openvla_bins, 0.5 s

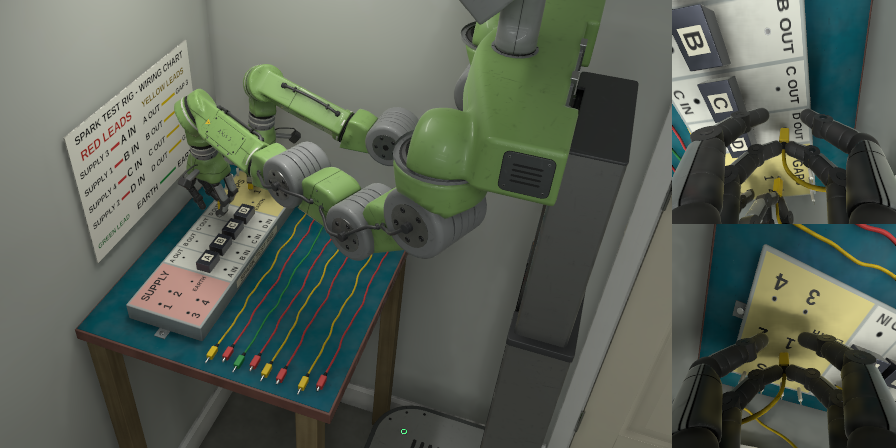R -185 -111 1710, -11 76 63, 6 64 -76, 29, tips 18 -23 147, 18 22 147, -18 9 142, -18 -9 142. L -273 -47 1630, 3 71 71, -86 -35 38, 31, tips 18 23 147, 18 -23 147, -18 -9 142, -18 9 142. Base. Camera 1092, 2 -77 -64

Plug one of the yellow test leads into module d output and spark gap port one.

126 135 132 128 128 128 58 128 128 128 128 128 128 128 128 128 128 128 128 129 134 134 128 128 128 63 128 128 128 128 128 128 128 128 128 128 128 128 128 128 128
